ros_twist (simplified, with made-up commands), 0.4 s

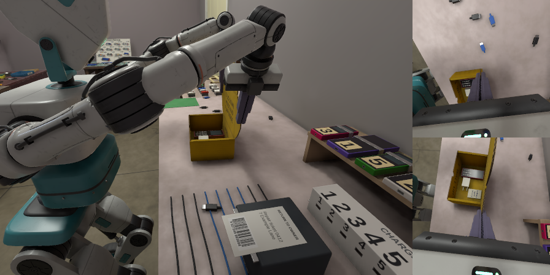R 560 -76 172, -3 41 -91, 100 -1 -4, 2. L 564 253 173, -4 -9 -100, 100 -1 -3, 2. Camera 405 -637 405, 8 89 -46, 100 -10 -1

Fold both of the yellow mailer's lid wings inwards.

right_twist: {linear: {x: -0.052, y: 0.007, z: 0.000}, angular: {x: -0.02, y: -0.12, z: -0.68}}
right_gripper: {position: 0.000}
left_twist: {linear: {x: -0.044, y: -0.005, z: 0.000}, angular: {x: 0.02, y: -0.11, z: 0.70}}
left_gripper: {position: 0.000}
